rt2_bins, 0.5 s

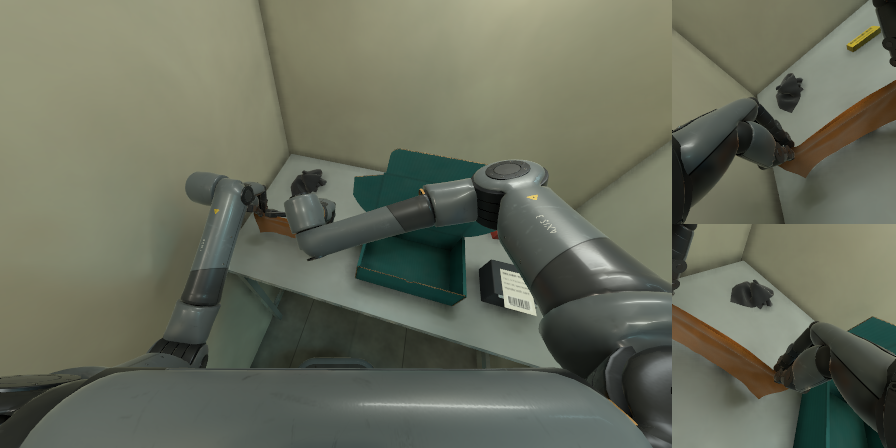R 515 51 130, 0 0 -100, 95 -30 0, 0, tips 17 39 124, 24 50 125, 6 49 125, -13 48 121. L 574 237 130, 0 -1 -100, -96 29 -1, 0, tips 17 -37 124, 24 -50 125, 6 -49 124, -13 -48 121. Base. Head 0 54. Camera 123 0 684, 58 0 -81, 0 -100 0

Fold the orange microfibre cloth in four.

0 129 128 137 128 128 128 255 128 128 128 128 128 128 128 128 128 128 128 128 128 129 137 128 128 129 255 128 128 128 128 128 128 128 128 128 128 128 128 128 128 128 128 128
